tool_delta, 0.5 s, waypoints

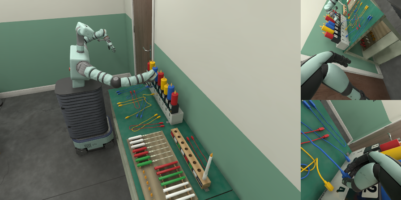R 1 944 1461, 19 98 7, -33 -1 94, 7, tips 13 30 103, 20 49 104, 5 49 104. L -432 838 2043, 15 98 13, -68 0 73, 81, tips 13 10 103, 18 -89 104, 3 -90 105. Base. Camera 1076, 0 60 80, 100 0 0

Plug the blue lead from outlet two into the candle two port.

R488499502500500498493t501513496i499494498m499494498 L500500500
